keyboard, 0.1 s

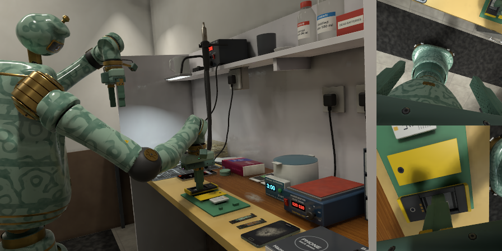R 14 321 1013, 0 100 0, -90 0 -44, 0. L -260 9 1085, 0 100 0, 48 0 -88, 110. Camera 1103, -1 10 99, 100 8 0

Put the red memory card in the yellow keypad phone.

R> r2
